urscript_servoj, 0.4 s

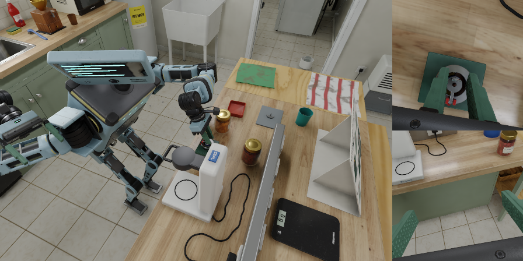R joints 135 121 -13 137 127 -99 -153, 182 -412 281, 84 -9 -53, -2 -99 13, 110. L joints 134 17 -81 97 -104 99 84, 559 34 90, 43 5 -90, 11 -99 0, 24. Torso joints 323. Base. Camera 829 -572 847, -33 60 -73, 87 49 0
servoj([2.3555, 2.1157, -0.2256, 2.3848, 2.2144, -1.7280, -2.6765]) # right
rq_move(0) # right
servoj([2.3377, 0.2893, -1.4116, 1.6863, -1.8113, 1.7257, 1.4623]) # left
rq_move(200) # left
set_torso([0.323])
set_base([0.000, 0.000, 0.0000])

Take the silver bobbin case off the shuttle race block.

servoj([2.3229, 0.2926, -1.4205, 1.6968, -1.8248, 1.7160, 1.4698]) # left
set_base([0.000, 0.000, 0.0001])
